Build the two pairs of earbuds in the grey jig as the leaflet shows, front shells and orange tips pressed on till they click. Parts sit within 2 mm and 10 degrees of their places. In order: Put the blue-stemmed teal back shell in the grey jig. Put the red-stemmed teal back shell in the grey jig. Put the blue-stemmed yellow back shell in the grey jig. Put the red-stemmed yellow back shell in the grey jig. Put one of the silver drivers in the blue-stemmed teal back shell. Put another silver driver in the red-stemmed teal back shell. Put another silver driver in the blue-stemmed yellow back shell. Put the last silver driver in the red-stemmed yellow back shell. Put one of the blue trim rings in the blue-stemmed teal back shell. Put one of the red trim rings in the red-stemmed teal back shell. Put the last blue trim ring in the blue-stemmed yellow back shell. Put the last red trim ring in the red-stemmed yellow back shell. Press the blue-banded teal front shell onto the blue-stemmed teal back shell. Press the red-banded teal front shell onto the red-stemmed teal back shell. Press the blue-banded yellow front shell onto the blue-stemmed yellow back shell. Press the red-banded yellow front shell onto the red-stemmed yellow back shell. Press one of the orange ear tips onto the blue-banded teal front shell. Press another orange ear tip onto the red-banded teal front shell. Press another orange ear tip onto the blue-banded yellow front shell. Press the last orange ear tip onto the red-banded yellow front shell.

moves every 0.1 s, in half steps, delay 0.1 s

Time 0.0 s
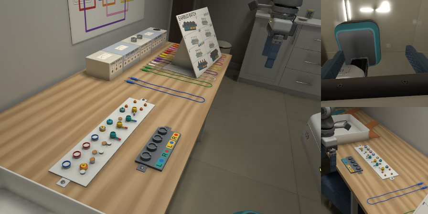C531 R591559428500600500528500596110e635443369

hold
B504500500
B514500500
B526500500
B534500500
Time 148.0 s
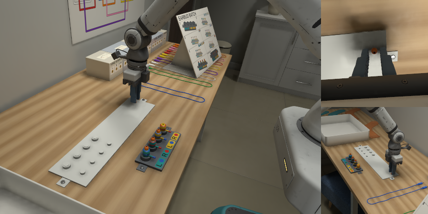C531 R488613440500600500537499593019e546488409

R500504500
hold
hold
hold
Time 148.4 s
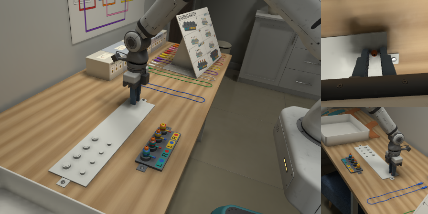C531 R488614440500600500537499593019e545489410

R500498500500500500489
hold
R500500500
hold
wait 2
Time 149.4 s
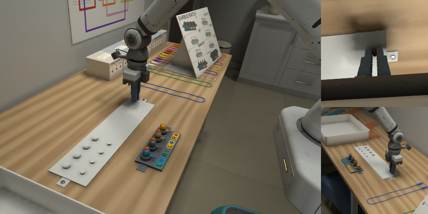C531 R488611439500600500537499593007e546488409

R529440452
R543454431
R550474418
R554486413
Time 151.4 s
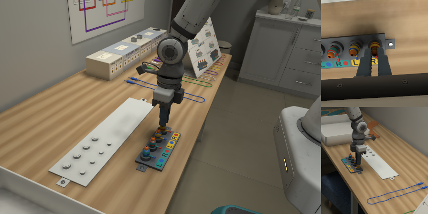C531 R514605396501600500536500593010e558465385

R500512500
R500510500
hold
hold
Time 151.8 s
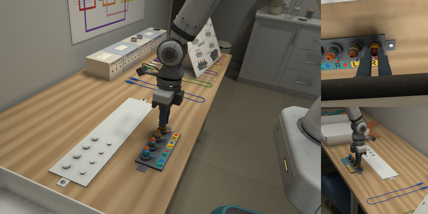C531 R514606396500600500536500593010e557466385

R502500501
R502496501
R500496500
hold
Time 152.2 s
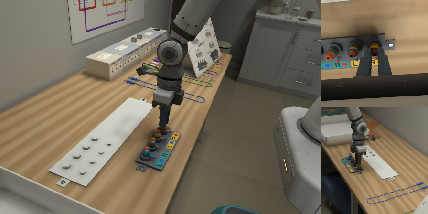C531 R514605396501600500536500593010e558466385

hold
hold
R500500500
R499502502
hold
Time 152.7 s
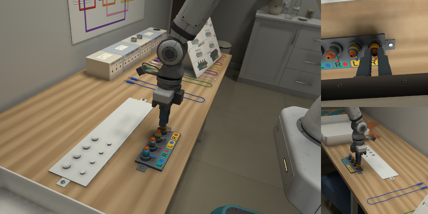C531 R514605396501600500536500593010e558466386

hold
hold
R500500500500500500510
hold
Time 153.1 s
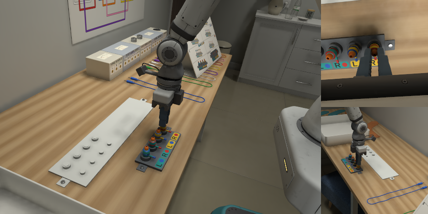C531 R514606396501600500536500593010e558466386

hold
hold
hold
hold
R500490500
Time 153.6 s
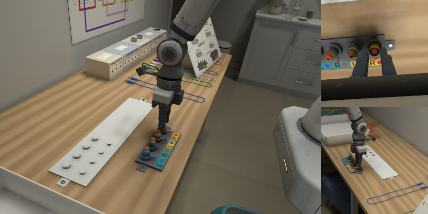C531 R514606396501600500536500593020e557466386

R499474498
R495450488
R489430472
R481420456
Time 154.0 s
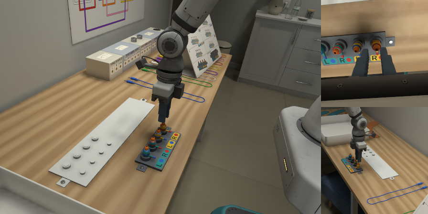C531 R513598395501600500536500593020e561463384

R475424444
R477440446
R481460460
R490478477
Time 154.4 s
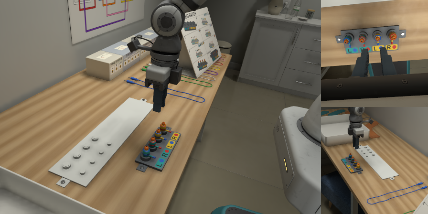C531 R508583383501600500536499593020e570456376

hold
R499498498
hold
R500500500
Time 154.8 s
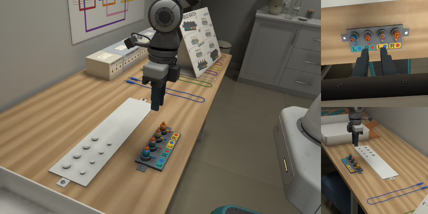C531 R507582382501600500536500593020e570456375

hold
hold
hold
hold
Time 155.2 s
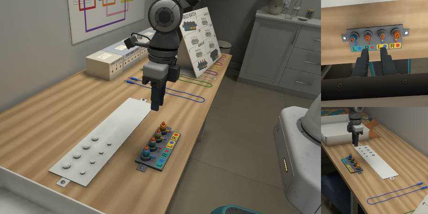C531 R507582382501600500536500593020e570456375

hold
hold
hold
hold
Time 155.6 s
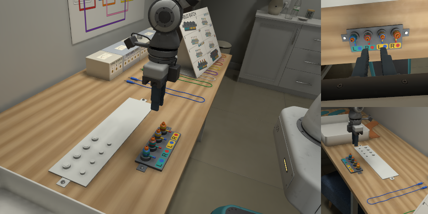C531 R507582382501600500536500593020e570456375

done
